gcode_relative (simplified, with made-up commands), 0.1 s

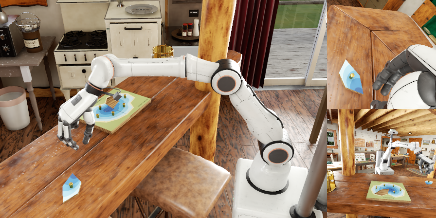R 765 201 141, 2 3 -100, 68 73 3, 19, tips 21 47 176, 33 87 178, 9 87 178, -14 57 94, -30 56 84. Base. Camera 248 1023 895, 20 -81 -55, -97 -24 0

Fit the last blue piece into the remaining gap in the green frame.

G91 G1 X0.8 Y24.1 Z-13.1 A-0.3 B-0.1 C2.2 S19.6
